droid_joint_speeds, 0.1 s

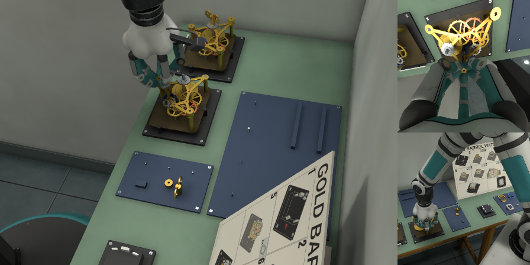R joints -6 29 122 0 29 -166, 498 43 86, 0 0 -100, -99 15 0, 11, tips 0 -13 146, 13 -5 145, 8 10 146, -8 11 146, -12 -4 146. Torso joints 768. Base. Camera 421 -609 711, 14 61 -78, 95 -30 -6

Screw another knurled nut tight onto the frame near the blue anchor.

[-0.02, 0.05, 0.00, 0.00, -0.06, 0.02, 1.00, 0.000, 0.000, 0.000, 0.000, 0.000, 0.000, 0.000, 0.000, 0.000, 0.000, 0.000, 0.000, 0.000, 0.000, 0.000, 0.000, 0.000, 0.000, 0.00]
